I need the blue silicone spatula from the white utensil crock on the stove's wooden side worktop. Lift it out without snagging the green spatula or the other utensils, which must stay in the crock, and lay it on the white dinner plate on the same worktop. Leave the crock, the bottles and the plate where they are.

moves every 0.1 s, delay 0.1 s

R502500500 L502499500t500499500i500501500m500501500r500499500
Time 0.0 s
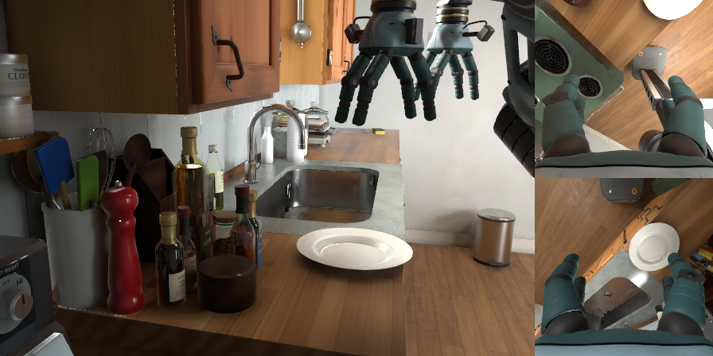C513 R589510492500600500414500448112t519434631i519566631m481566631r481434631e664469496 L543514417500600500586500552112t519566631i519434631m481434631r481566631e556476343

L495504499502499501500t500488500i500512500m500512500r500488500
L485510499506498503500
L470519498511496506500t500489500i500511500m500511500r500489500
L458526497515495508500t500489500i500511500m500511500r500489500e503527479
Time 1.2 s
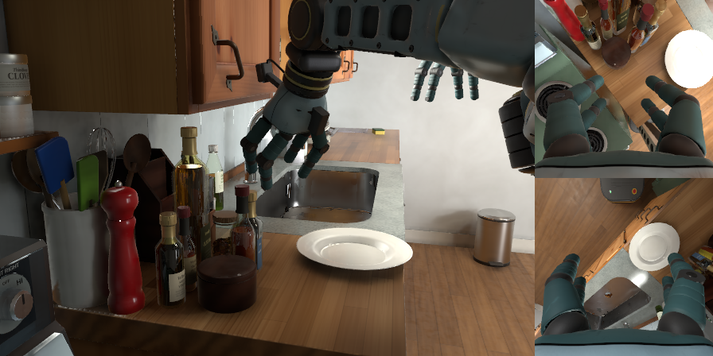C513 R589511492500600500414500448112t519434631i519566631m481566631r481434631e664469496 L502535415475586545576489564050t519534631i519469631m481469631r481531631e560497329

L451515494522490510500
L453513494521490510500
L455510495521489510500
L456508495521489511500
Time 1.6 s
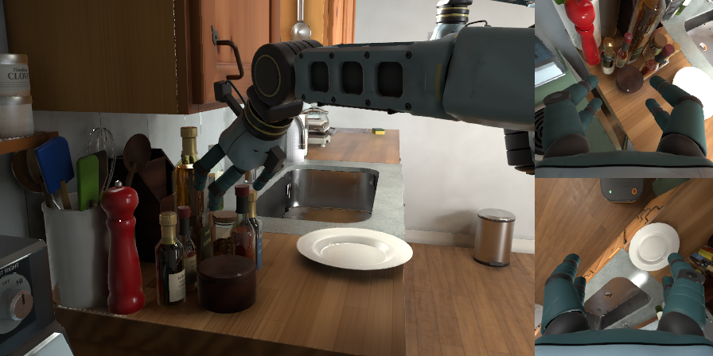C513 R589510492500600500414500448112t519434631i519566631m481566631r481434631e664469496 L485540414461569561571480568066t519541631i519459631m481459631r481541631e562503327

L459505496521489511500
L462503496521489511500
L464501496520488511500
L466499496520487511500
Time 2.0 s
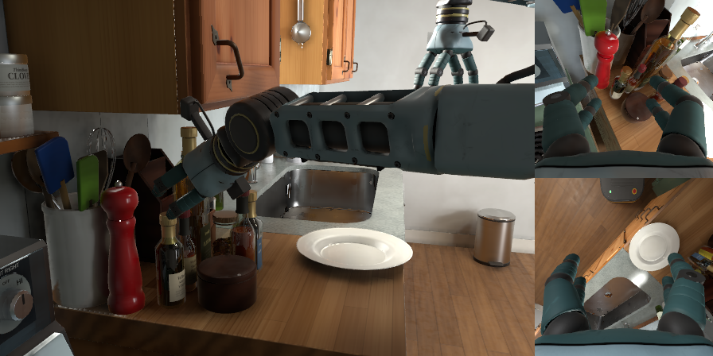C513 R589510492500600500414500448112t519434631i519566631m481566631r481434631e664469496 L471542413446548570565471570067t519541631i519459631m481459631r481542631e560510327

L469497496520487511500
L471495497520487511500
L473494497519487511500
L475493498518487512500
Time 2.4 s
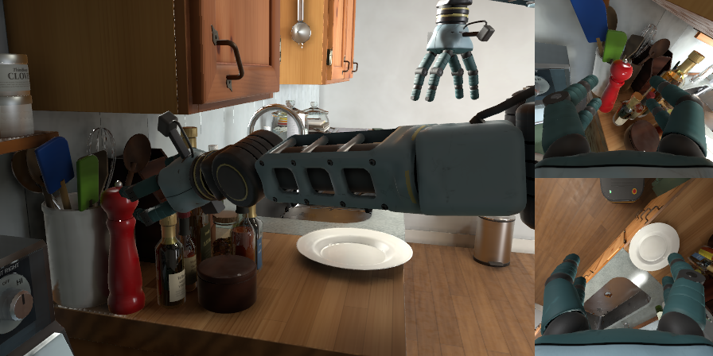C513 R589510492500600500414500448112t519434631i519566631m481566631r481434631e664469496 L459540412432525569559463572067t519541631i519459631m481459631r481542631e557514327

L477493498518486512500
L479492498518485512500
L480492498517485512500
L482491499517485512500
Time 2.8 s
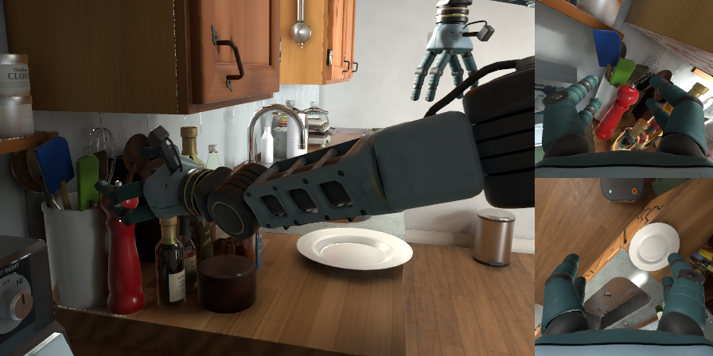C513 R589510492500600500414500448112t519434631i519566631m481566631r481434631e665469496 L452538412422504562555457572067t519542631i519459631m481459631r481542631e551510331

L484491500516485512500
L485491500515486512500
L488492501513487511500
L492493501510490508500
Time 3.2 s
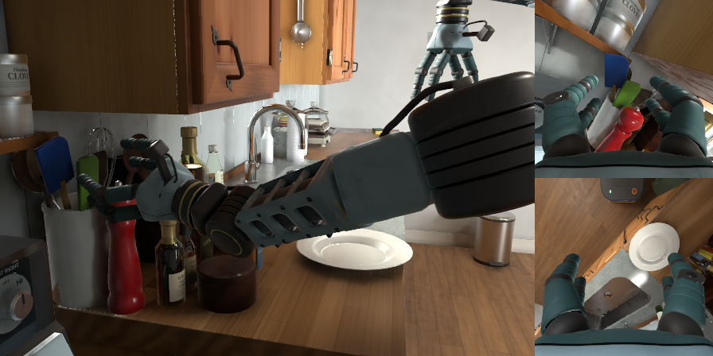C513 R589510492500600500414500448112t519434631i519566631m481566631r481434631e665469496 L445534411413480545549450572067t519542631i519459631m481459631r481542631e543513336

L496495501507493506500
hold
hold
hold
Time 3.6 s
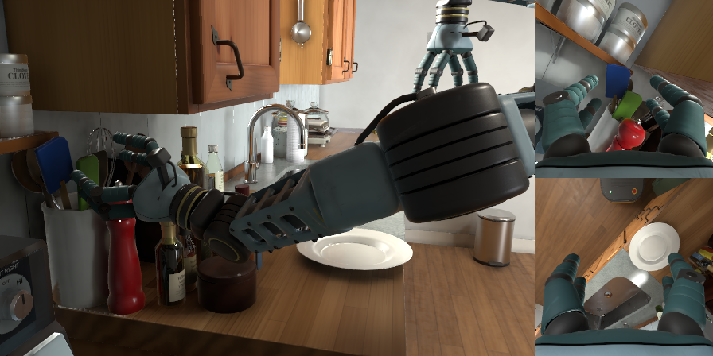C513 R589510492500600500414500448112t519434631i519566631m481566631r481434631e665469496 L443533412411471536546448571067t519542631i519459631m481459631r481542631e538516340

hold
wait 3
L503498499
hold
hold
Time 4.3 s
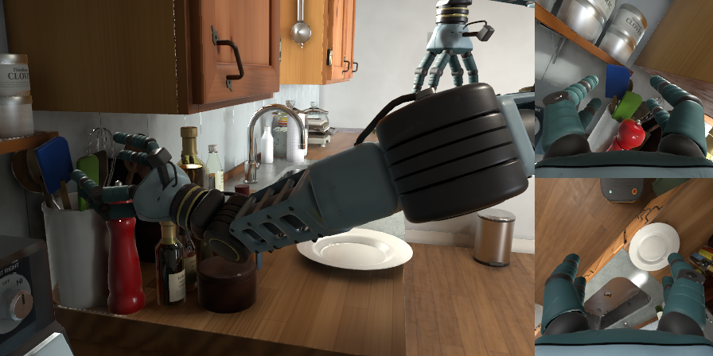C513 R589510492500600500414500448112t519434631i519566631m481566631r481434631e665469496 L443533412411471536546448571067t519542631i519459631m481459631r481542631e538516340

L502498500
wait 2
L500499500
L491499502
L480498505
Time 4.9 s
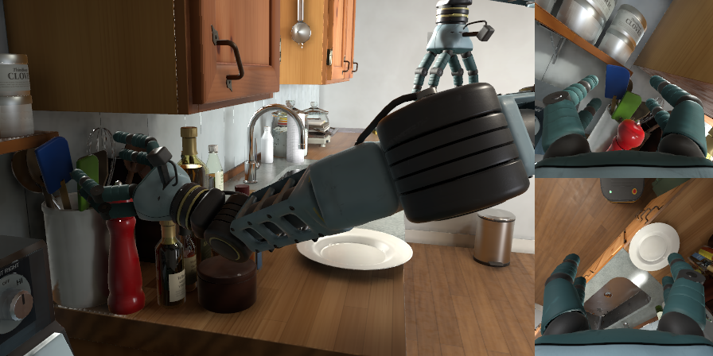C513 R589510492500600500414500448112t519434631i519566631m481566631r481434631e665469496 L443533412411471536546448571067t519542631i519459631m481459631r481542631e538516340

L470498509500499501500
L465498511
L466497512
L469496511
